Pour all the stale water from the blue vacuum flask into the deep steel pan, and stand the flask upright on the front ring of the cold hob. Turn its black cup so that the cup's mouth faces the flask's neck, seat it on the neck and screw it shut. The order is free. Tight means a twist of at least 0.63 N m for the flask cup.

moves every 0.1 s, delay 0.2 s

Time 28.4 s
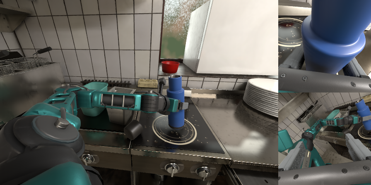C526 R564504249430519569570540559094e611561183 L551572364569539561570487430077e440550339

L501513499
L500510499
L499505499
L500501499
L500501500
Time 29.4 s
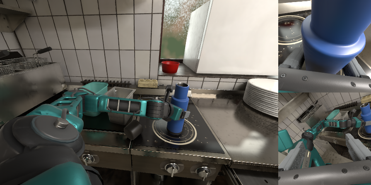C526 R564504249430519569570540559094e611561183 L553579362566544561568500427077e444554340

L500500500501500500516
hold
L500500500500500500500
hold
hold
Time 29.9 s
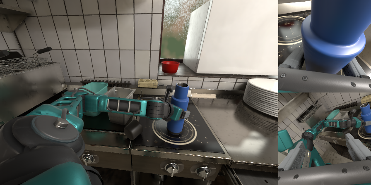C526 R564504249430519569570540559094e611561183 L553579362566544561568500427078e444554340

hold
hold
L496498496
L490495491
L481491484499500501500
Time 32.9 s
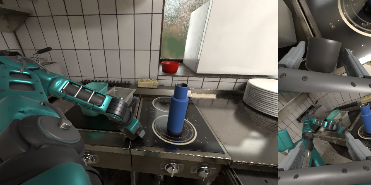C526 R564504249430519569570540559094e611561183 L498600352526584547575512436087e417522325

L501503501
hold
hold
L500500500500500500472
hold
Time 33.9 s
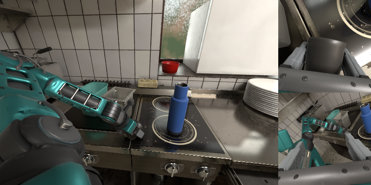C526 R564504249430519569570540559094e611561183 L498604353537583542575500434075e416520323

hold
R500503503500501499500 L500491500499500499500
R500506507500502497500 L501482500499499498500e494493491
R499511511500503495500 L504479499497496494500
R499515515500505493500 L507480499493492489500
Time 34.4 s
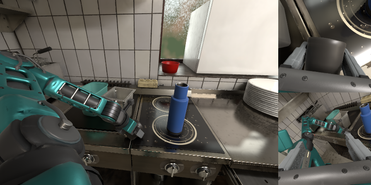C526 R564504250431520570571539559094e611561183 L498603353537583542575500434075e415519322

R499520521499506491500 L510481499490489485500
R499524526499507490500 L512481498488487481500
R498527529500507490500 L513480498486485478500
R498528530500507490500 L514478499485484476500
R498528530500506491500 L515476499484484476500
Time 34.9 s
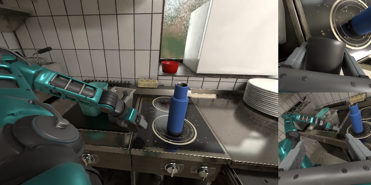C526 R564514260441530575581529552094e611561184 L503591352549579537582473449075e411515316

R498527530501505493500 L516475498484484476500
R498528530501505494500 L516474499483484476500e489514491
R498528530501505494500 L516473499482484476500
R498528530501504495500 L515472500482485476500
R499527530501503496500 L515471500482485476500
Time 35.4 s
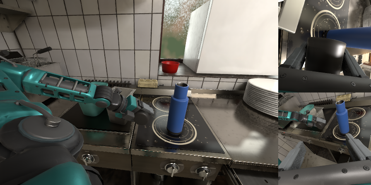C526 R562531278456537582590514542094e608566191 L512577351572560534565424494075e406520310

R498527530501503497500 L516470500481486476500
R497527529501503497500 L516469500480486476500
R498528529502502497500 L516468501479486477500
R498527529502502498500 L517466501479487477500
R498527530501502499500 L519465502478488478500e511527515
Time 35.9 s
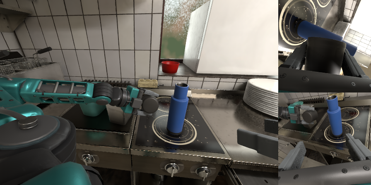C526 R561544293463539584592508537094e605572196 L519562351584539538527410534075e404530309

R497527530501502499500 L520464504476488480500
R497528529501502498500 L522465505473488482500
R498527529502502498500 L525467506471489485500
R498527529 L529473509470490490500
R498528529501501499500 L531481510469491495500
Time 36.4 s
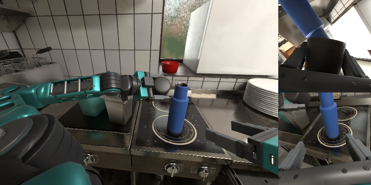C526 R560559310467538587594504534094e598579203 L530543353586525545482432571075e411541319

R498527528 L530490510471491497500
R497525526501501499500 L527497509474492499500
R498521522 L523502508478494500500
R499517518 L519503507483495499500
R499512512 L513503505489496499500
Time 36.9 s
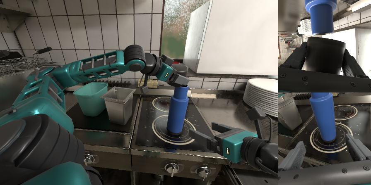C526 R559574326469536588594501533094e591583211 L546535358581541542463481591075e430531336

R499508508 L508503503493498500500
L504501501496499500500
R500501501 L501500500
hold
hold
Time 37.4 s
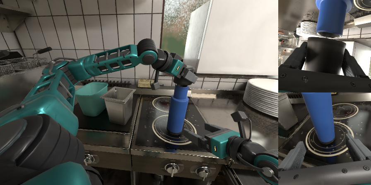C526 R558580332469536588594500533094e588584215 L553536360579549537457500590075e438528340

L500505502
L501509503
L501513502
L500515500
L500519500
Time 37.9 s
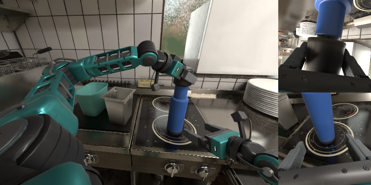C526 R558580332469536588595500533094e588584215 L553538361579549538457500590075e438529340

L500522500
L500520499
L500516499
L500512500
L500509500
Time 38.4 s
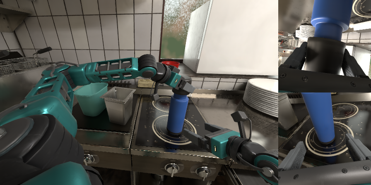C526 R558580332469536588595500533094e588584215 L553548361579548538457500590075e436531340

L500505500
hold
hold
hold
hold
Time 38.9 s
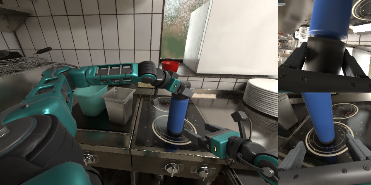C526 R558580332469536588595500533094e588584215 L553552361579548538457500590075e436532340

L500500500500500500518
hold
hold
hold
hold
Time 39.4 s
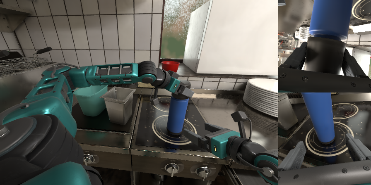C526 R558580332469536588595500533094e588584215 L553552361579548538457500590079e436532340

hold
hold
L500501500498499504500
L499501500496499509500e510490503
R500500500 L499502501492495515500
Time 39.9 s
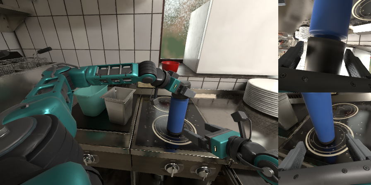C526 R558580332469536588595500533094e588584215 L553552361579548538457500590093e436532340

L498502502488490522500
L497502501484484524500
L496501500483477523500
L495501500482468520500
L494502499481461517500
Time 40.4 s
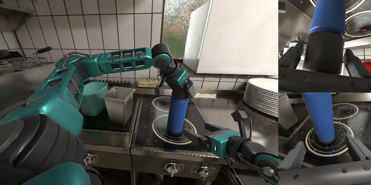C526 R558580332469536588595500533094e588584215 L552553362554576536444501583093e450523344

L494502499481457512500
L494501498483455507500e533488497
L496501497485453503500e524491497
L497501497487452501500e519497498
L498501497489452499500
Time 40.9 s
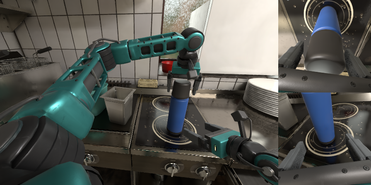C526 R558580332469536588595500533094e588584215 L549554361507597524403501523093e473514344

L499501498492451497500
L500500498494451496500e501498499
L501500498495451496500
L501499499497455496500
L500501500499460497500
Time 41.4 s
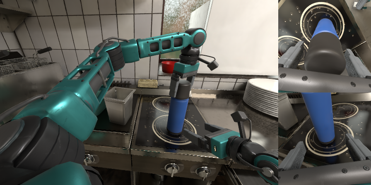C526 R558580332469536588595500533094e588584215 L548554359496600504423500437093e479513343

L500501500500470499500
L500500500500480500500
R498502505 L500500500500490500500
R496505512 L500500500
R493508520
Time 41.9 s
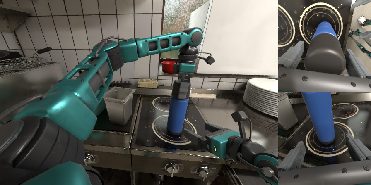C526 R558580332469536588595500533094e588584215 L549554359499600500477500403093e478513343

R490511527 L500500500500500500500
R488513532
R487514534
R488514534
R488514534
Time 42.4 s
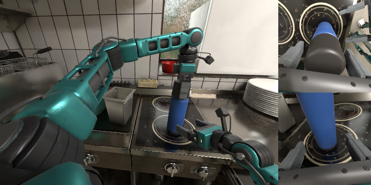C526 R554585344469536588594501533094e582582225 L549554359500600500480500402093e478513343

R490513530501501499500
R491510525
R493508519
R495506515500500500466 L500500500500500500466
R498504509
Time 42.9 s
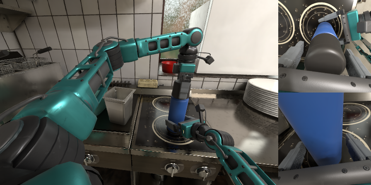C526 R548592361470536588595500532094e570576239 L549554359500600500480500402093e478513343

hold
hold
R500500500
hold
hold
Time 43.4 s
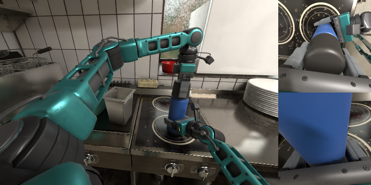C526 R546594365470536588595500532078e566573243 L549554359500600500480500402073e478513344

hold
hold
L500500500500516500500e499497499
L500500500500534500500
L501500500500545500500
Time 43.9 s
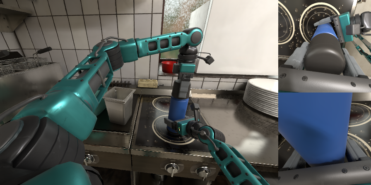C526 R546594365470536588595500532077e566573243 L549554359500600500477500403073e478513343

L500500500499550500500
L500500500499552500500
L500500500500553500500e499500500
L500500500500553500500
L500501500500553500500
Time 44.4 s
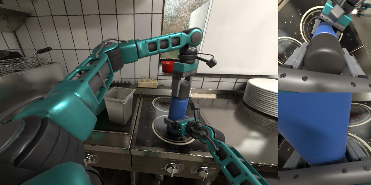C526 R546594365470536588595500532077e566573243 L549554359500600500415500448073e478515344

L500501500500553500500
L500501500500552500500
L500501500500552500500e501500500
L500501500500553500500
L500501500500553501500
